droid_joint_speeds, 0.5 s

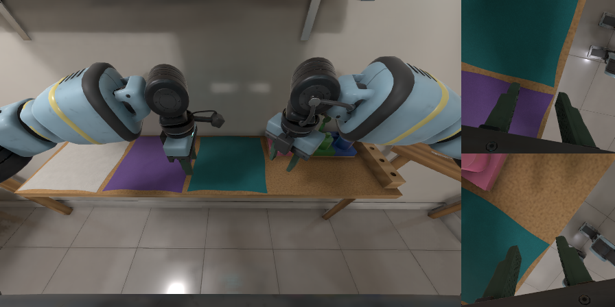R joints 123 35 -81 111 -91 99 -60, 488 -138 112, 5 -1 -100, -71 -71 -2, 44. L joints 122 31 -81 106 90 -98 -15, 490 111 99, 0 0 -100, -100 0 0, 44. Torso joints 290. Base. Head 0 49. Camera 227 0 438, 66 0 -75, 0 -100 0

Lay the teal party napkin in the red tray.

[-0.01, -0.18, -0.05, -0.31, -0.01, -0.06, 0.54, 0.60, -0.03, -0.11, -0.03, -0.38, -0.09, 0.04, -0.28, 0.60, -0.001, 0.000, 0.000, 0.000, 0.00, 0.00]
